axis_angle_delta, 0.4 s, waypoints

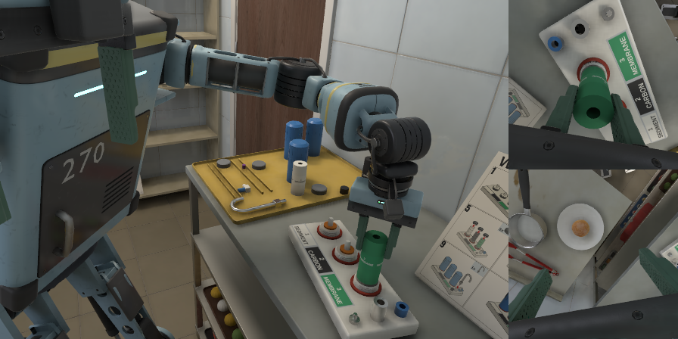R 320 -290 431, 0 0 -100, 0 100 0, 110. L 566 109 125, 0 1 -100, -99 17 0, 39. Base. Camera 500 -466 536, -25 86 -44, 95 30 4

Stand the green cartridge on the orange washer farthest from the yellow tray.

right position: 0.0 0.0 0.0; rotation: -0.68 -0.51 0.53 0.1
left position: 0.0 0.0 0.0; gripper: 5.4
base: 0.0 0.0 0.0
